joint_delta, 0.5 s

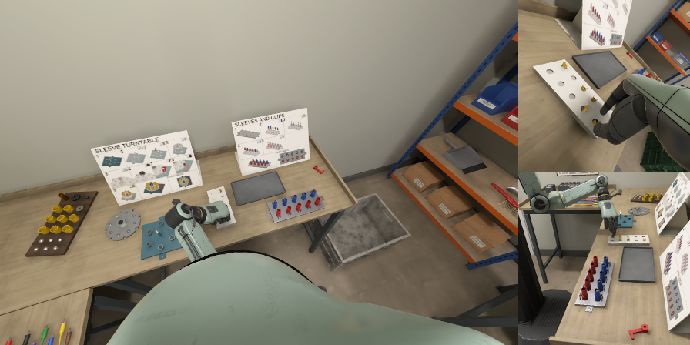R joints -21 4 103 -38 -103 80, 517 39 54, 0 0 -100, 35 -94 0, 11, tips 20 34 148, 21 77 150, 8 52 88, -13 48 78. Torso joints 761. Base. Head -17 52. Camera 102 -22 884, 59 -18 -79, -29 -96 0

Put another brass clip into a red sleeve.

R578514633613515152494t500504500i500497500m500500501r500500501 B500500500
